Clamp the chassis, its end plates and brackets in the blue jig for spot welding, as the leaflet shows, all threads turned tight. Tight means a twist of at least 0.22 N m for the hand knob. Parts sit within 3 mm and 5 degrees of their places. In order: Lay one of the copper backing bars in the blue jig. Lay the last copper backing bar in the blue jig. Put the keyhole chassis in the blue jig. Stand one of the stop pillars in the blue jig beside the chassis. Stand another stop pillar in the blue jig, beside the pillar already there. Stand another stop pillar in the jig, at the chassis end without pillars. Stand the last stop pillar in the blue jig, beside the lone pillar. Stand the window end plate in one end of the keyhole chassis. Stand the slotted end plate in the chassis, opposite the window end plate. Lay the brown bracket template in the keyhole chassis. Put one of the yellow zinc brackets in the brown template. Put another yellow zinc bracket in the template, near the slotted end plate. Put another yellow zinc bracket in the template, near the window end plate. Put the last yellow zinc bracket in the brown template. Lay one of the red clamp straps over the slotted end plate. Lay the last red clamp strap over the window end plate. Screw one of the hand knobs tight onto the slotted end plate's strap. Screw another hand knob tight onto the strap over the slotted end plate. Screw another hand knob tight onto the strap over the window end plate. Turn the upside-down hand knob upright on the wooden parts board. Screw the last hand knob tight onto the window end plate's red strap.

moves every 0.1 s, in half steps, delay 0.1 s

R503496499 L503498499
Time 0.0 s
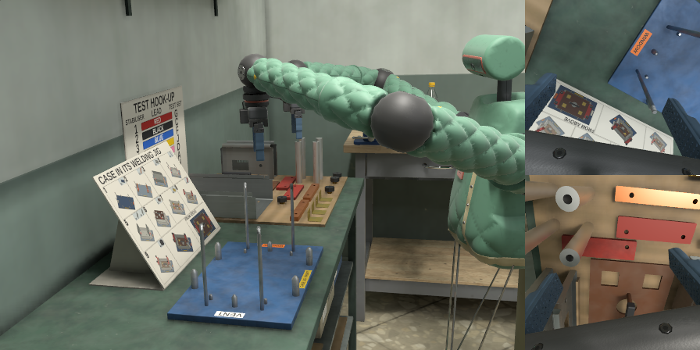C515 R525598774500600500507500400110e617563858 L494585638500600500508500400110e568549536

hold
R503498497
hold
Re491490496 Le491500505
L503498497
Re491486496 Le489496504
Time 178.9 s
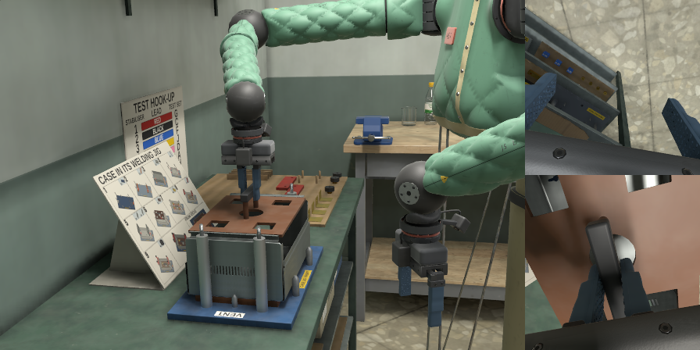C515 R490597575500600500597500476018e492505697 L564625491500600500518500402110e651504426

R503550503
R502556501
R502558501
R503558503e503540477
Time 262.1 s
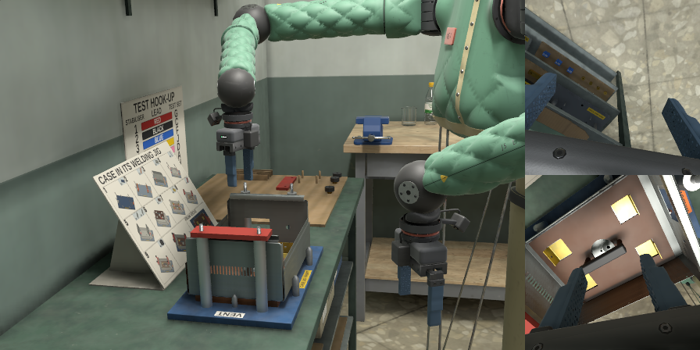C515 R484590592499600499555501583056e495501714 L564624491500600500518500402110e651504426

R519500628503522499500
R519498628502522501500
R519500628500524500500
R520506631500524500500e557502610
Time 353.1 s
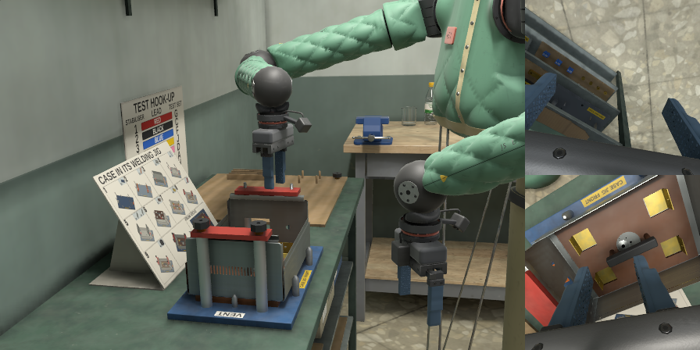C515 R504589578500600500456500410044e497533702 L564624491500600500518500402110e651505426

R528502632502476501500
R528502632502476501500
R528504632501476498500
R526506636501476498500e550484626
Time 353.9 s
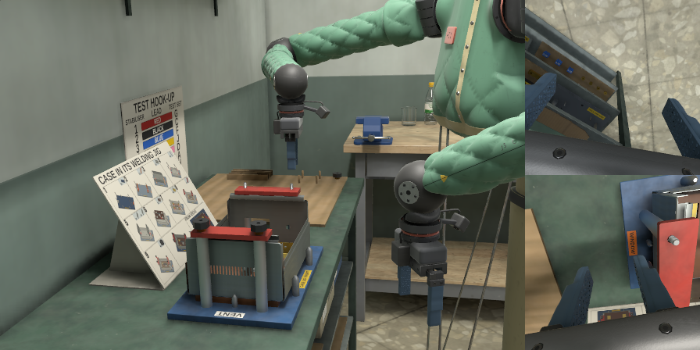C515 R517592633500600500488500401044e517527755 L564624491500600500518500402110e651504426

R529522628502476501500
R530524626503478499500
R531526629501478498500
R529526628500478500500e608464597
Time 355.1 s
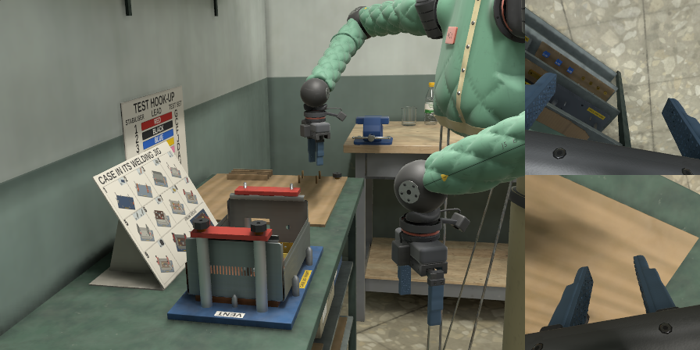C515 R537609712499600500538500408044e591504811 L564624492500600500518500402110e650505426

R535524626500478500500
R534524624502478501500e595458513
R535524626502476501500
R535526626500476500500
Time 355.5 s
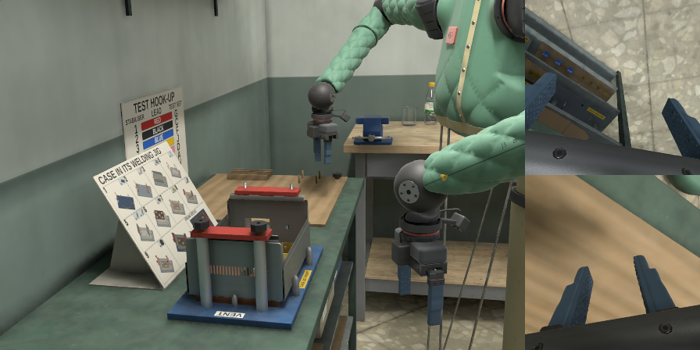C515 R545615738500600500553500415044e615492815 L564624492500600500518500402110e650505426

R536526627501476498500
R536526627500478500503e558460497
R537524625502478501500e556468496
R537524625502476501500e544468495
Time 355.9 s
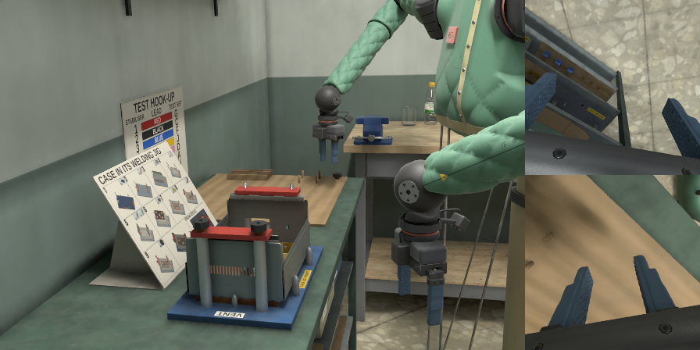C515 R553621764500600499566500425046e630483815 L564624492500600500518500402110e650505426

R536524623500476500500e533472495
R535524620500478500500e524478495
R531530600500482500500
R522534575502486501500
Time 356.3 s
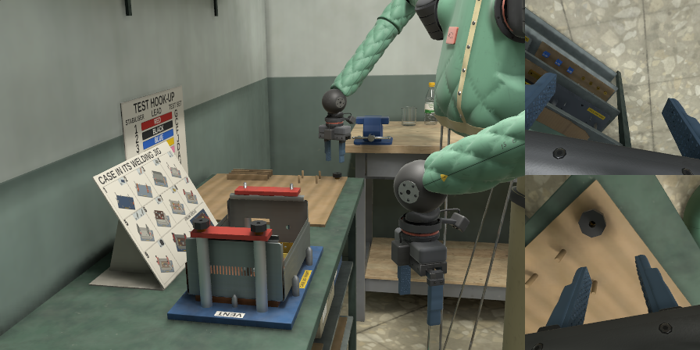C515 R560626787500600500577500436047e639477814 L564624492500600500518500402110e650505426

R515540541502492501500
R507538514
R502524501
R503506499
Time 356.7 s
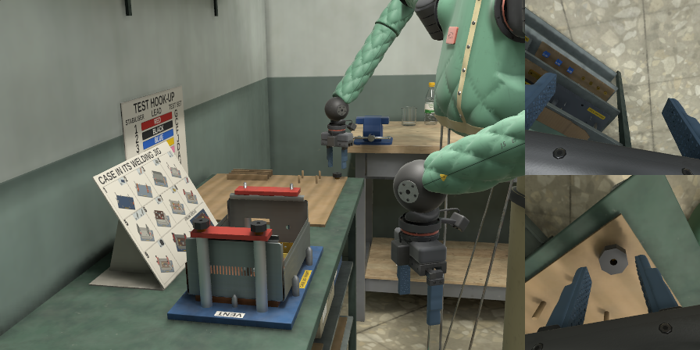C515 R563635797500600500581500441047e636478814 L564624492500600500518500402110e650505426

hold
hold
hold
hold
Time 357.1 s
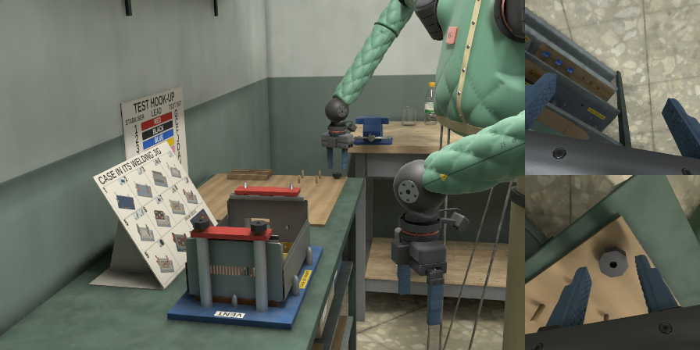C515 R563635797500600500581500441047e635478814 L564624492500600500518500402110e650505426

R499498497
R500498496
hold
hold
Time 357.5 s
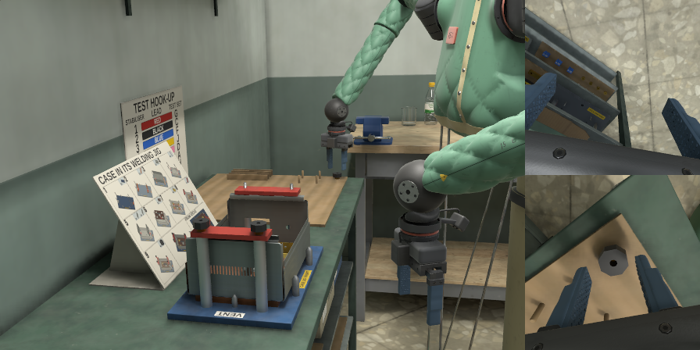C515 R563636797500600500581500441047e634478814 L564624492500600500518500402110e650505426

hold
R503510497
R503522497500502500500
R501526498
R502520501
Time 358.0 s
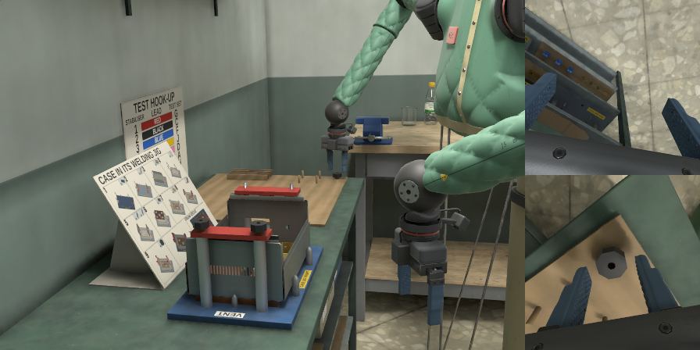C515 R563638796500600500580500441047e632480815 L564624492500600500518500402110e650505426

R503518499
R503516499e490516502
hold
R503500499
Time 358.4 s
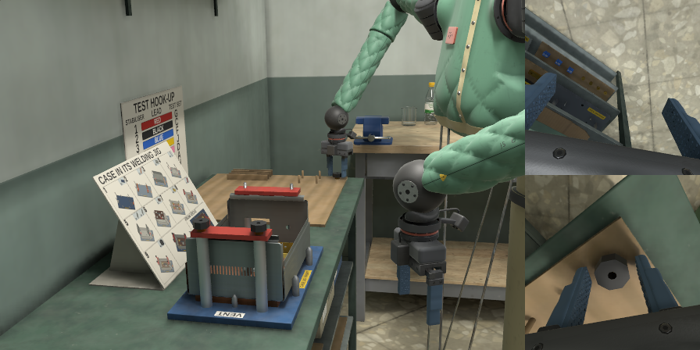C515 R563643796500600500580500440047e629482815 L564624492500600500518500402110e650505426

hold
R503498499500500500460
R502496501500500500460
R502496501500500500460
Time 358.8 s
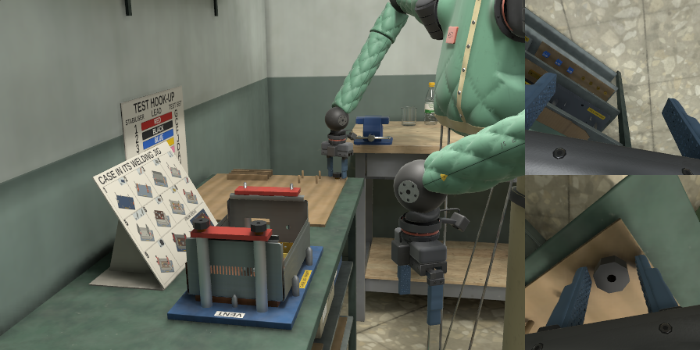C515 R563643796500600500580500440041e629483815 L564624492500600500518500402110e650505426

hold
hold
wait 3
R502476496
R498456488500498500500
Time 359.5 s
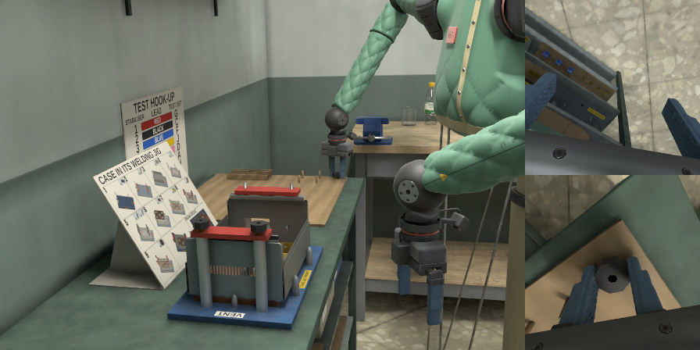C515 R563643797500600500580500440031e629483815 L564624492500600500518500402110e650505426

R489444465500492500500
R476444435500484500500
R466450409500478500500e491508500
R458458390500472500500e477520503
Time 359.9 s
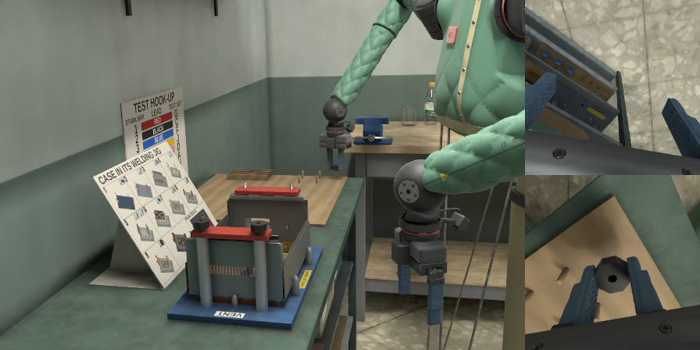C515 R560633790500600500584500445031e633479815 L564624492500600500518500402110e650505426

R453460382500470500500e463526504
R454460384500472500500e455530502
R453460382499470502500
R455460382499470502500
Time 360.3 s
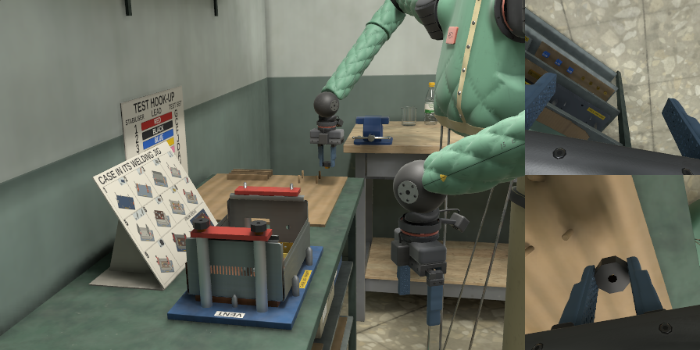C515 R550625767500600500593500463031e627483815 L564624492500600500518500402110e650505426

R455460382500470500500
R454460380498470499500
R455460382498472499500
R456460385500472500500
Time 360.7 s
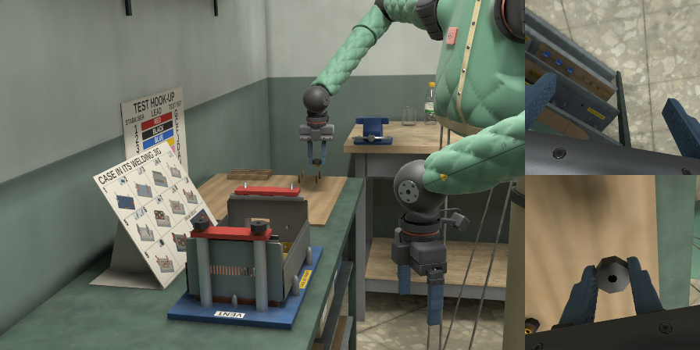C515 R539617742500600500599500484031e614491815 L564624492500600500518500402110e650505426

R453460382500470500500
R454460384500470500500
R455460382500470500500
R456460385500472500500e383550458
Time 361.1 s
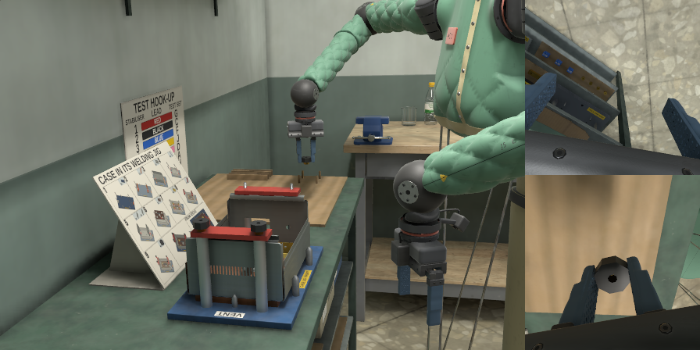C515 R528609718500600500600500506031e595502812 L564624492500600500518500402110e650505426

R457460383500472500500e379542452
R453458382499470502500e377542442
R455462382497470501500e377540431
R454462384498472499500
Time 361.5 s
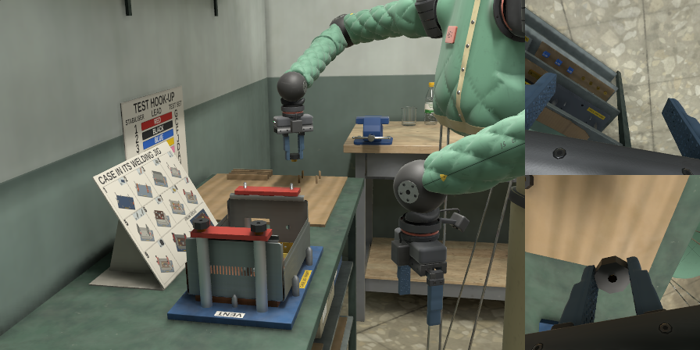C515 R518601694500600500596500527031e571511803 L564624492500600500518500402110e650504426

R456458385500472500500
R457460383500470500500
R455460387499470502500
R455460387499472502500e394512402
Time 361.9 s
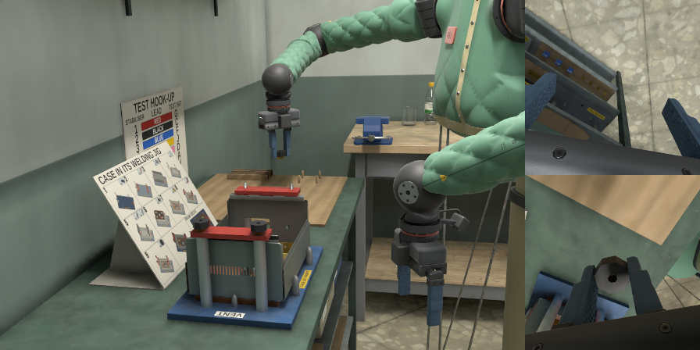C515 R507593670500600500589500546031e546518788 L564624491500600500518500402110e650505426

R454458384499472502500e396504394
R455460387500472500500
R456460385498470499500
R455460387497470501500
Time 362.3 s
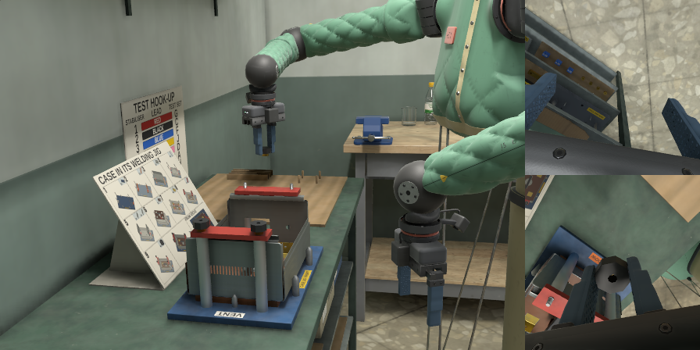C515 R497585645500600500577500564031e525519768 L564624491500600500518500402110e650504426

R460464397499474502500
R465470411499476502500
R475496437499484502500e461500429
R485524463500490500500
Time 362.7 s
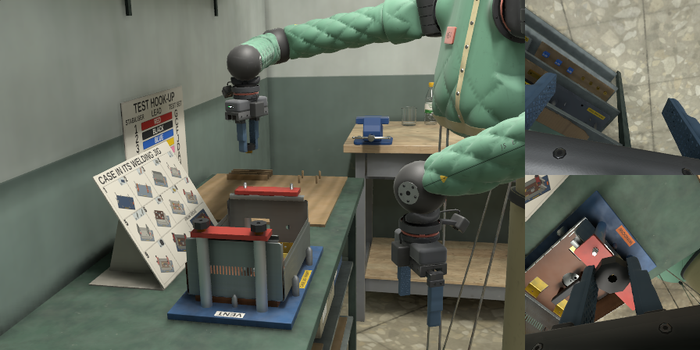C515 R487578623500600500563500578031e511519748 L564625491500600500518500402110e651504426

R494538484
R499538497497498501500
R503524503
hold
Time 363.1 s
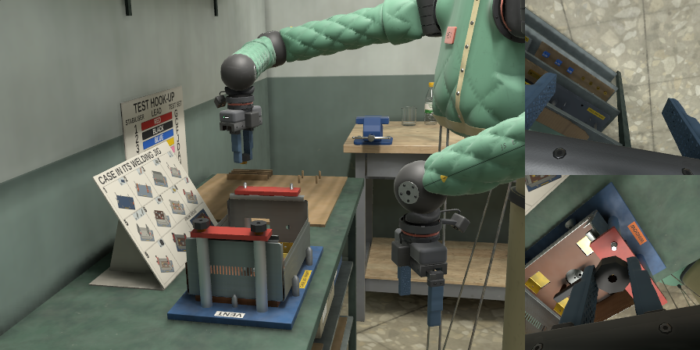C515 R485585618500600500559500581031e508521742 L564624491500600500518500402110e651504426

R502498501500500500500
hold
R502500501
R503512503
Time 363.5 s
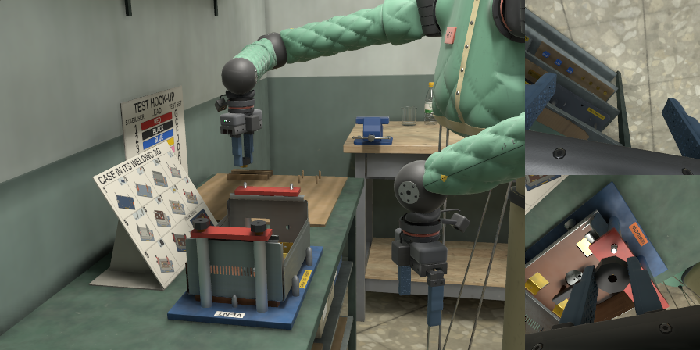C515 R485586618500600500559500581031e508522742 L564624491500600500518500402110e651504426

R502526505
R502536505
R503538503
R502528501
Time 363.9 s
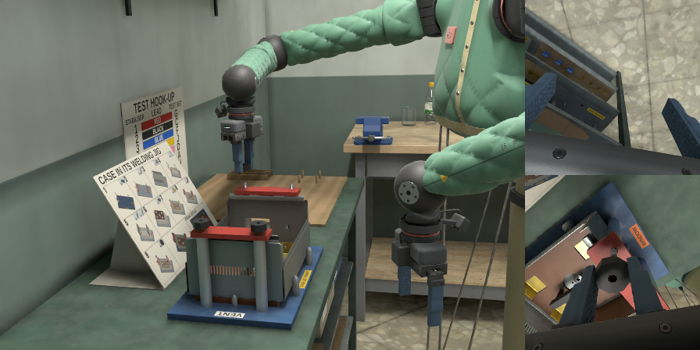C515 R485592618500600500559500581031e509525742 L564624491500600500518500402110e651504426

R502520501
R501514503
R503512503
R503512503
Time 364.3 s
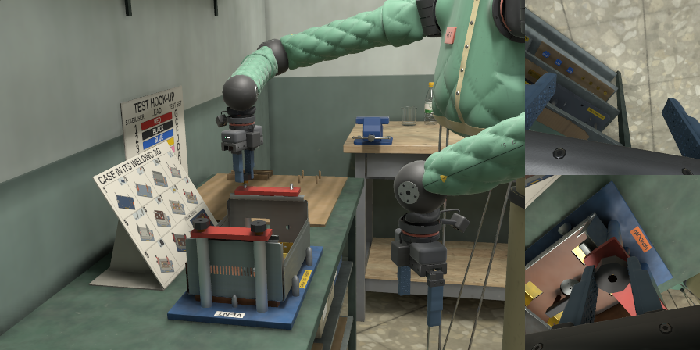C515 R485597618500600500559500581031e509527742 L564624491500600500518500402110e651504426

R502514501
R502510501
hold
hold
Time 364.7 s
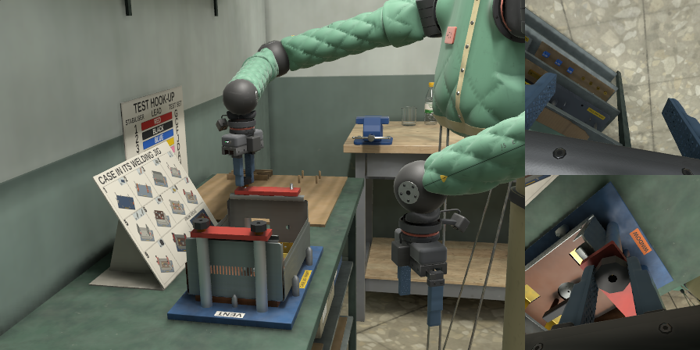C515 R485599618500600500559500581031e509528742 L564624492500600500518500402110e650504426

hold
R502498501500544500500e498508490
R502498501500590500500
R503498499500610500500
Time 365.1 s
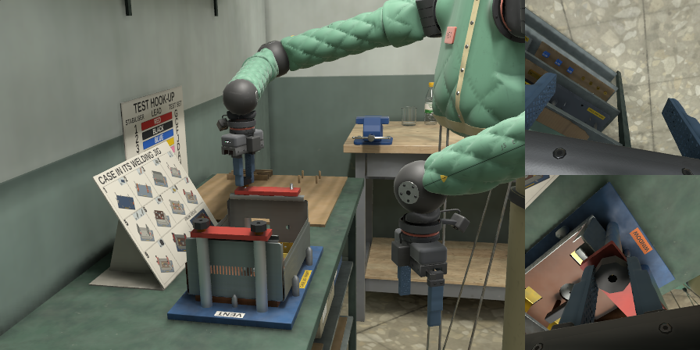C515 R485599618500600500567500574031e509529742 L564624491500600500518500402110e651504426

R503498499500610500500e504530491
R501498498500612500500
R501498498500612500500e504528491
R501498498500614500500
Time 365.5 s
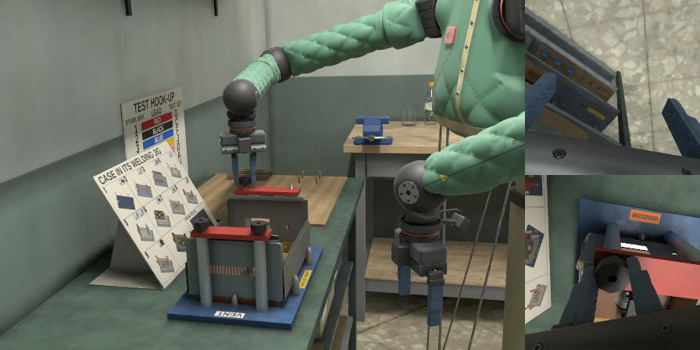C515 R485599618500600500600500505031e511534742 L564624491500600500518500402110e651504426

R501498498500612500500
R500498500500612500500e506530492
R500498500500612500500
R500498500499614502500
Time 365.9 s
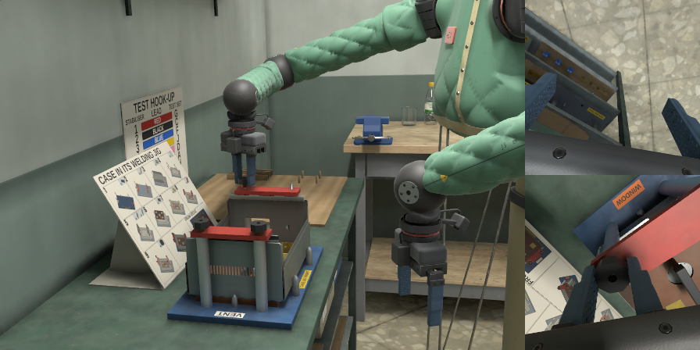C515 R485599618500600500573500431031e513540741 L564624491500600500518500402110e651504426

R500498500499612502500e507532488
R500498500500612500500
R500498500500614500500
R500498500500612500500e508534486
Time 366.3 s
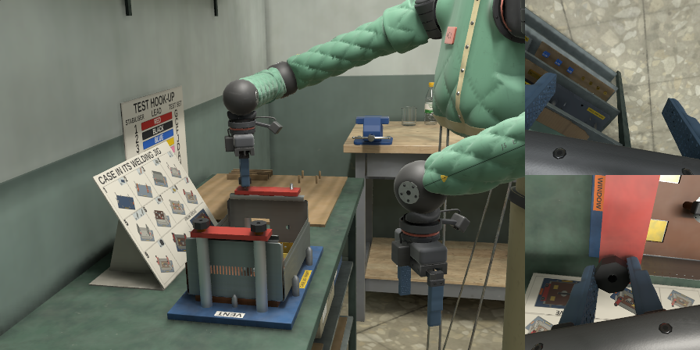C515 R485599618500600500500500400031e515546741 L564624491500600500518500402110e651505426

R500498500500614500500
R500498500500614500500
R500498500500608500500e512538483
R500498500500590500500
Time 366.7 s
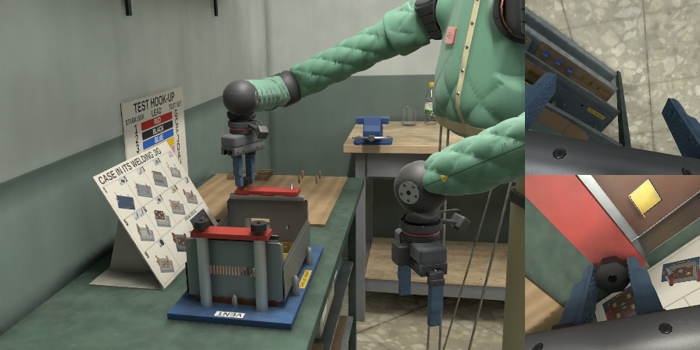C515 R485599618500600500428500430031e518553740 L564624491500600500518500402110e651505426

R502498501500568500500
R502498501500544500500
R502498501500524500510
hold
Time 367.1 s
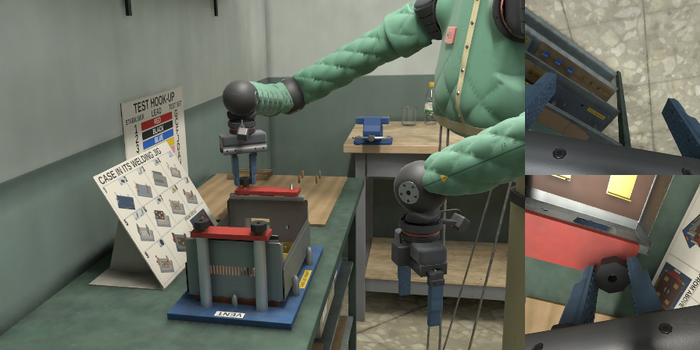C515 R485599618500600500403500474031e520559739 L564624491500600500518500402110e650504426

hold
hold
R501496503500494500500
R501496503500456500500e486480496
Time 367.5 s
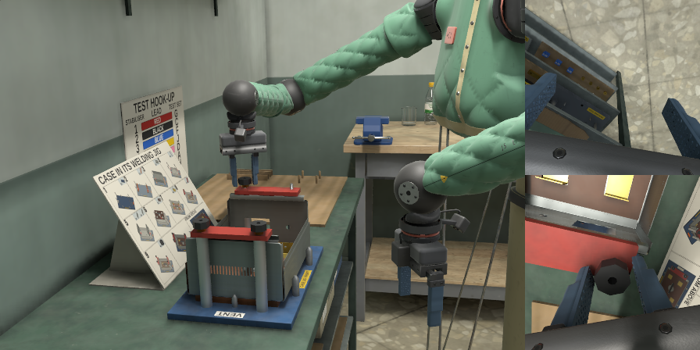C515 R485600618500600500402500478041e520559738 L564624491500600500518500402110e651505426

R501498503500414500500
R501496503500392500500
R503498503500386500500e481464498
R501496503500388500500
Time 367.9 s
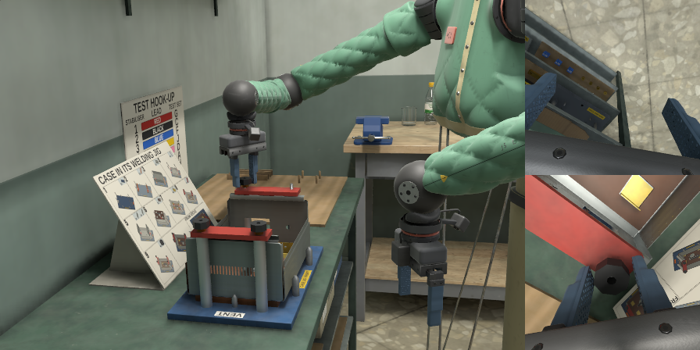C515 R485600618500600501426501433041e518554739 L564624491500600500518500402110e651505426

R501496503500388500500
R503498503498388499500e484468497
R501496503498390499500
R501496503500388500500
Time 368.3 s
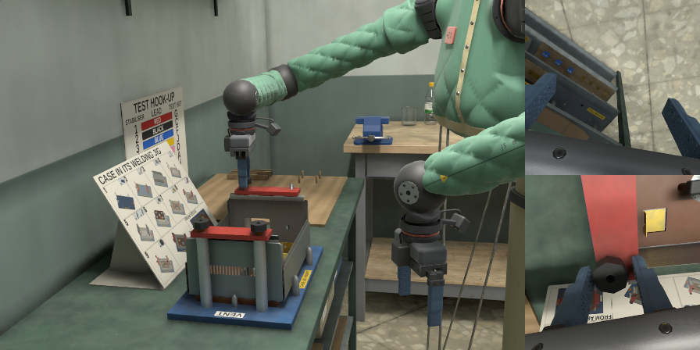C515 R485599618500600501488501401041e515546741 L564624491500600500518500402110e651505426

R502498501500386500500
R503498503500388500500e485468494
R503496503500390500500
R501496503500386500500
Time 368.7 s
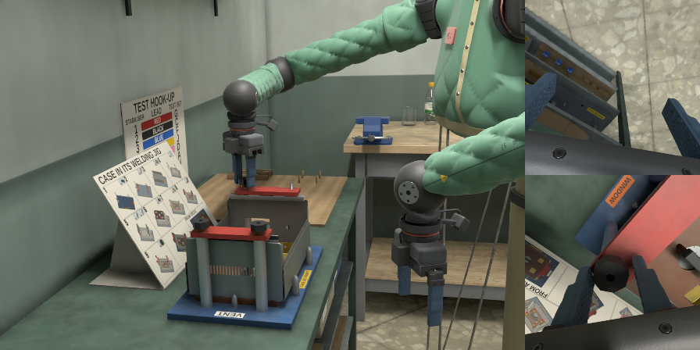C515 R485600618500600500571500429041e513540741 L564624491500600500518500402110e651505426

R503498503500386500500
R501496503500386500500e486472492
R503498503500390500500
R501496503500388500500
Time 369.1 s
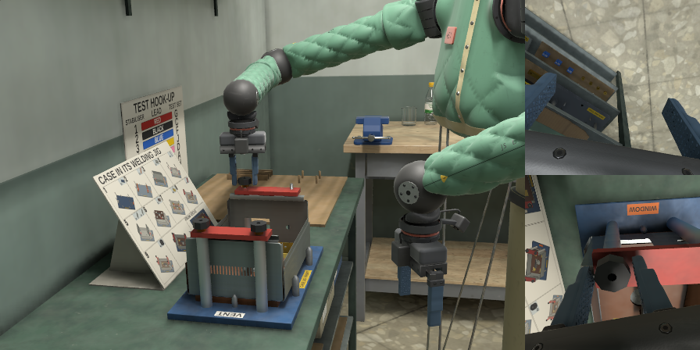C515 R485599618500600500600500493041e511534742 L564624491500600500518500402110e651505426

R501498503500388500500
R501498503500388500500e488474488
R502498501500388500500
R501496503500388500500
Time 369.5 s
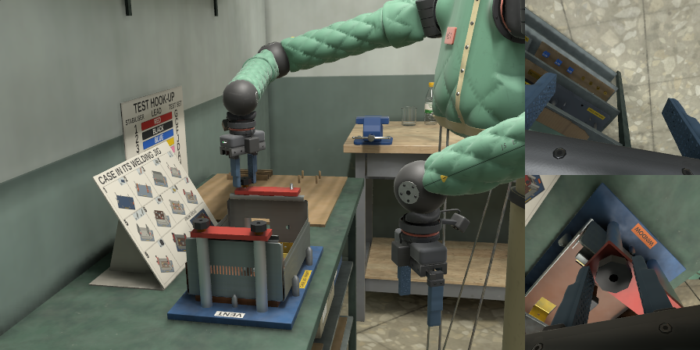C515 R485600618500600500566500575041e509529741 L564624491500600500518500402110e651505426

R503498503500386500500
R503496503498390499500e490476489
R501496503498388499500
R501496503500386500500
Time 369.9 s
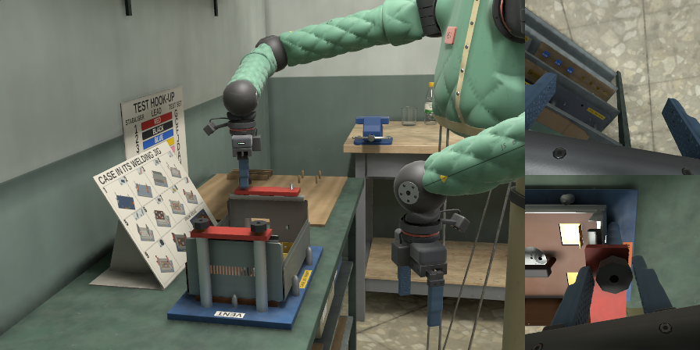C515 R485599618500600500491500600041e508523741 L564624491500600500518500402110e651505426

R504498502500390500500
R503498503500412500500
R501498503500436500500e492488488
R501496503500464500500
